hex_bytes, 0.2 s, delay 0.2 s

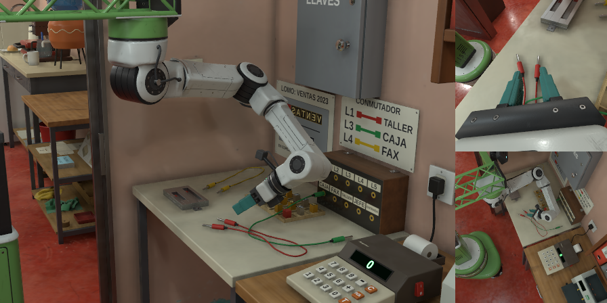R 41 596 1551, -70 62 35, 43 -1 90, 33. Base. Camera 664, 0 27 96, 100 0 0

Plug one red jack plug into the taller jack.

80B7CE81685C8037B2A6E800800800
